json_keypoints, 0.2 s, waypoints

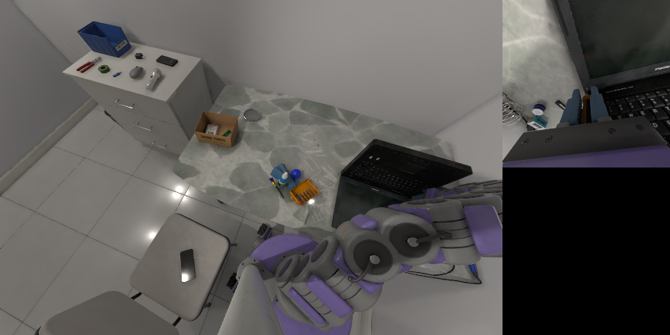R 602 -346 58, 23 3 -97, -12 99 0, 19. Base. Camera 24 173 796, 38 24 -89, 54 -84 0
{"arm": {"points": [574.3, -349.9, 174.2, 604.7, -365.8, 57.5, 600.0, -326.8, 57.6]}, "base": [0.0, 0.0, 0.000]}

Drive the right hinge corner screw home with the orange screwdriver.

{"arm": {"points": [575.7, -345.5, 168.0, 599.6, -351.5, 50.2, 604.5, -332.1, 51.9]}, "base": [0.2, -0.5, 0.000]}
